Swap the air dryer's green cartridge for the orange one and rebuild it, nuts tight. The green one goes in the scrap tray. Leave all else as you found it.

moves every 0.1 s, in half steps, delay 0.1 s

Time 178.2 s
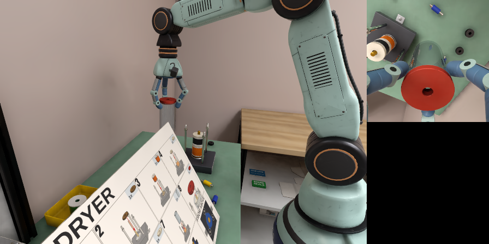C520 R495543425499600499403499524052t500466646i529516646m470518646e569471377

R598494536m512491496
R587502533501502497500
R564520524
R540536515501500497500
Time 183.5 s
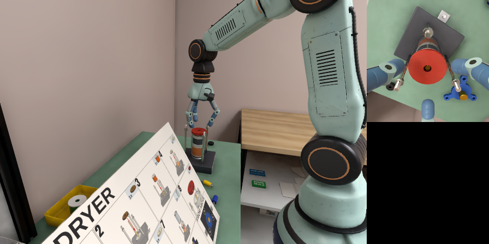C520 R518565434500600500403500523060t500463646i533519646m467519646e573470376

R434496553500462500500t500501500i499499500m502499500
R420506564500454500500t500505498i494496498m506496498
R411514572500448500500t500503500i497498500m504498500
R418536568500444500500m503498501
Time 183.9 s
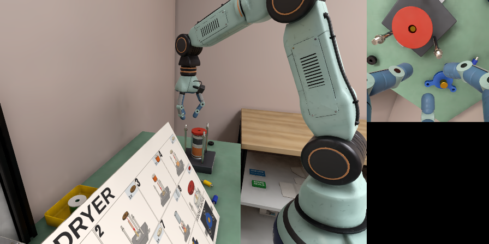C520 R502563447500600500400500491039t500473646i524514645m476514646e559478390

R427562560501440502500t500498501i502501501m499501501
R437584551501442502500t500504499i495497499m505497498
R448596542501446502500t500501500i499499501m501500500
R458598535501450502500t500504499i496498499m505497499
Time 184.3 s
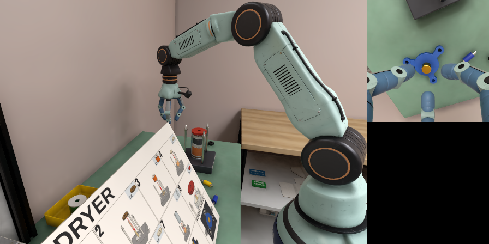C520 R487577459501600499413500450033t500475646i521512646m480512646e545492404

R464592529501456502500t500499501i501501501m498501501
R477568517502472503500
R490544506502486503500
R498520501
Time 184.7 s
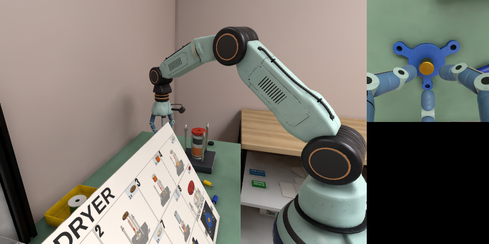C520 R481594465500600499430500429033t500475647i521512647m479512646e539501409

hold
hold
R503514501500502500500
R503526501
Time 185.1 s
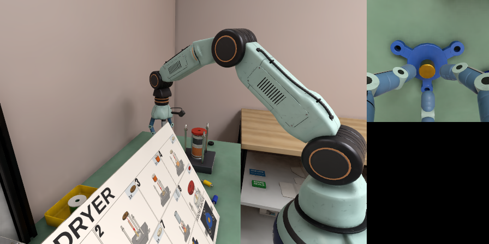C520 R480596465500600500430500428034t500475647i522513647m478513646e539501410

R503532501
R500528500
R500518500
hold
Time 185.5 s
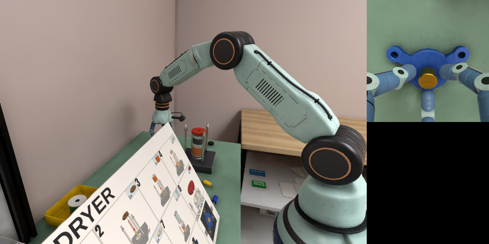C520 R481602465500600500430500429034t500475647i522513647m478513646e538503411

hold
Rt500506500i495497500m505497500
Rm509495500
Rt500506500i495497500m504497500
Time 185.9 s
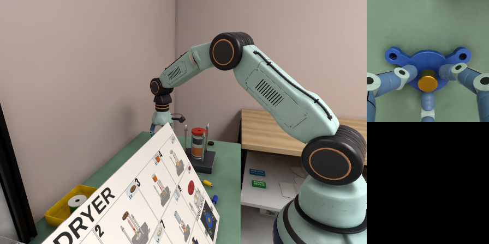C520 R481602465500600500430500429029t500478647i520511647m481511647e538503411

Rt500505500i495497500m504497500
Rt500502499i497498499m503498499
Rt500505497i494496496m508496496
Rt500508496i490494494m512493494
Rt500509496i490494494m512493494
Ri490495495
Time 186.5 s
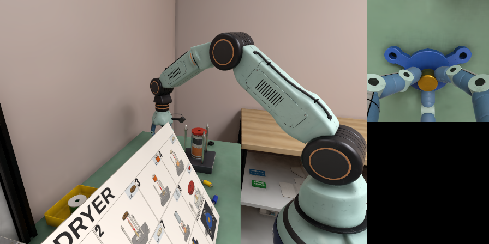C520 R481602465500600500430500429019t500482646i515508646m485509646e538503411

Ri489495495
Rt500509496m511493494
hold
hold
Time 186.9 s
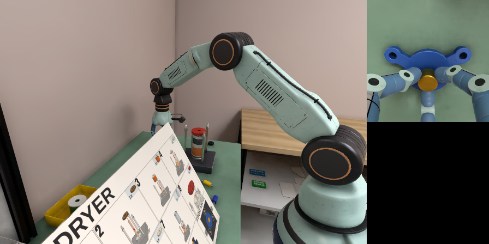C520 R481602465500600500430500429019t500483646i515509646m485509646e538503411

R500482500
R500462500
R502436499
R507416496i489494494m512493493
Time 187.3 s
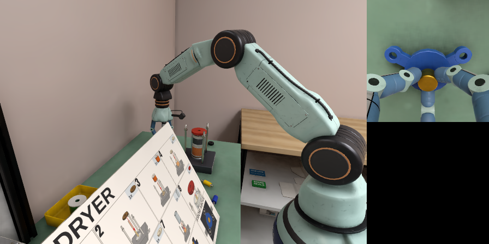C520 R481595465500600500430500429019t500483646i515509646m485508646e540500409

R519398486t500511495i487493493m514492492
R529390475t500512494i486492492m515491491
R538386467
R547390461
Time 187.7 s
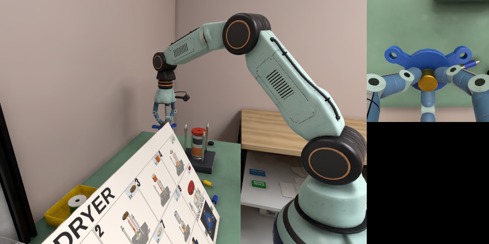C520 R487571460499600500430500429018t500483646i515509646m486508646e548489401

R563414449
R578442437
R590468425
R595488422
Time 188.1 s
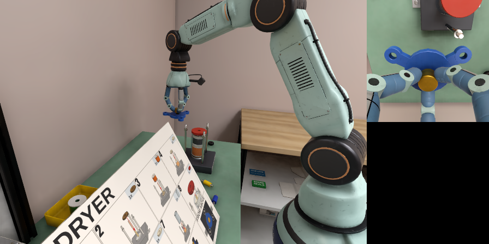C520 R500558449499600500430500429018t500483646i515509646m486508646e559478391

R586498430
R570502442
R545512462
R523520481
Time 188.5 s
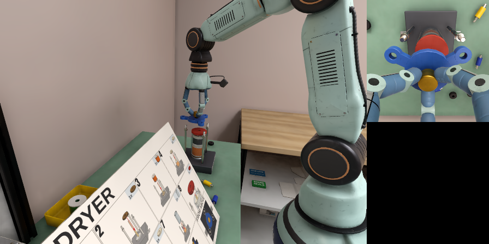C520 R518559434499600500430500429018t500483646i515509646m486508646e575469374

R507516493
hold
R500500500
hold
hold
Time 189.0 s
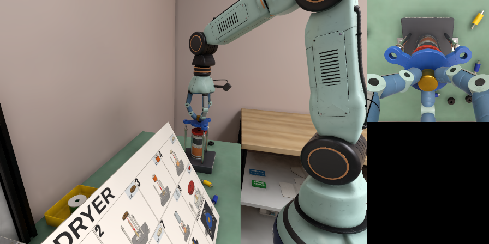C520 R519561434500600500430500429018t500483646i515509646m486508646e575469374

R500506500500498500500
R501512502
R499514503
R498510501
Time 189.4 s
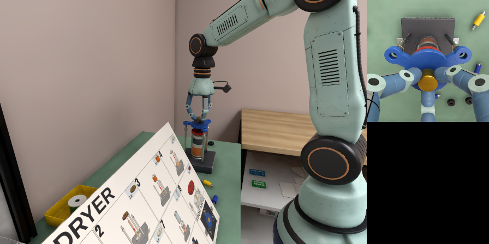C520 R519562434500600500431500428018t500483646i515509646m486508646e575469375

R500506500
hold
hold
hold
R499506498
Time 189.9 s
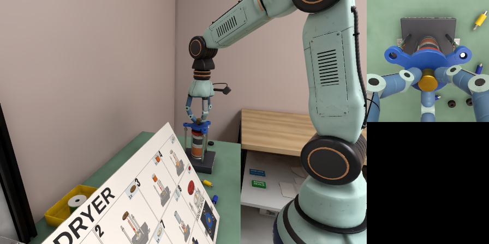C520 R519564434500600500431500428018t500483646i515509646m486508646e574470375

R499514498
R500516500
R502512499
R502508499
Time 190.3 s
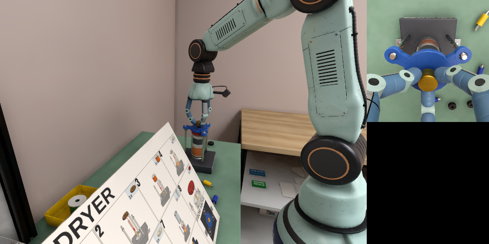C520 R519567434500600500431500428018t500483646i515509646m486508646e573470376

R500502500
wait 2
R500502500t500506497i493496496m508495496
Rt500499500i499500500m501500500
Rt500498500i502501500m498501500
Rt500496500i503502500m497502500
Rt500494500i505503500m494503500
Ri505503500m494503500
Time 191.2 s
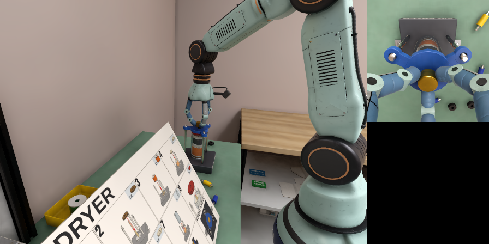C520 R519567434500600500431500428025t500479646i518510646m483510646e573470376

Rm496502500
hold
Ri500500501
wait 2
R500484500
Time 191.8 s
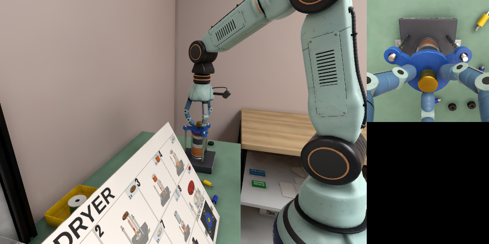C520 R519567434500600500431500428034t500475646i522512647m478513646e573470376

R497466499t500499501i501500500
R488456496
R472458489
R444474478500502500500
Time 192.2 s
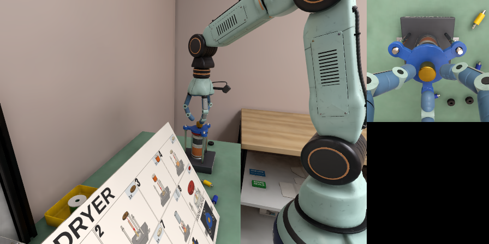C520 R518561433500600500431500428035t500474647i522512647m478513646e575469375

R417494469
R397506463500504500500
R389514458498504501500
R391536457498504501500
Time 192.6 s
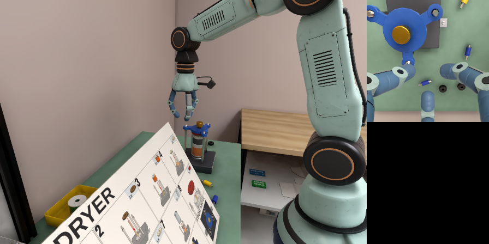C520 R501558427500600500429500429035t500474647i522512647m478513646e568472377

R403562462498504501500
R411582466499504503500
R417594469499504503500
R423598471501504502500
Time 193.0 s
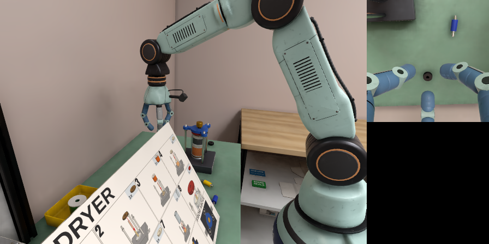C520 R480570419501600500427500431035t500474647i522512647m478513646e553479382

R425598471501504502500
R431590472499504503500
R440582476
R462564484
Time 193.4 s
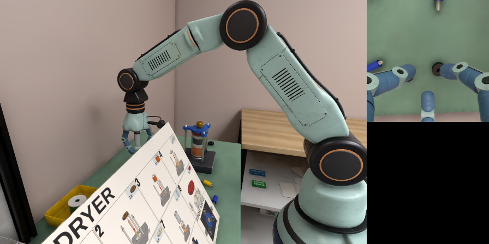C520 R461592412501600499425500434035t500474647i522512647m478513646e533494385

R482544494
R494524499
hold
hold
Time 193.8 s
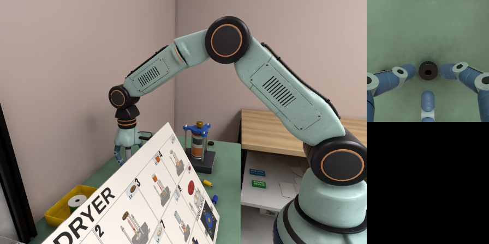C520 R457601410500600499425500434035t500474647i522512647m478513646e530497386

hold
R501500502500502500500
hold
R500510500
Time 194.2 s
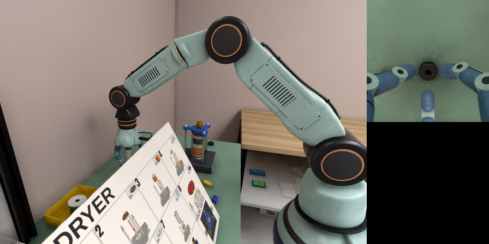C520 R458601410500600499424500435035t500474647i522512647m478513646e530497386

R500522500
R500528500
R500526500
hold
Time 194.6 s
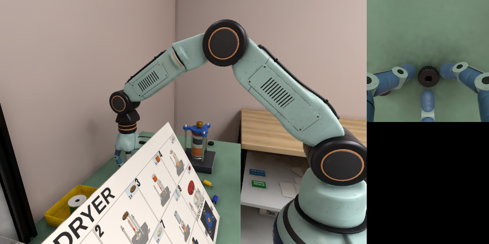C520 R458606410500600499424500435035t500474647i522512647m478513646e528499386

R500504500
hold
Rt500506500i495498500m503498501
hold
Rt500506499i495498499m504498500
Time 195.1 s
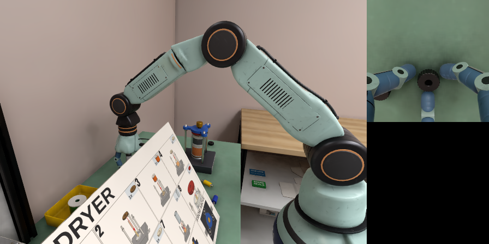C520 R458606410500600499424500435031t500478647i520512647m479512647e528499386

Rt500505500i495497500m505497500
Rt500503499i497498499m504498499
Rt500506497i492495496m509495496
Rt500510495i487492493m513492493
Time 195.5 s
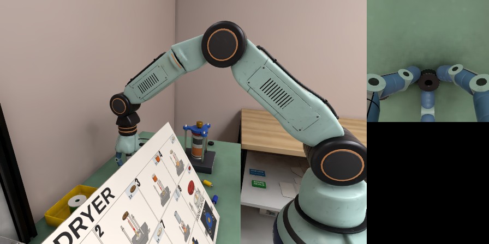C520 R458606410500600499424500435024t500481647i518510647m482510647e528499386

Rt500511494i486492492m514492492
Rt500510495i487492493
Rm513493493
hold
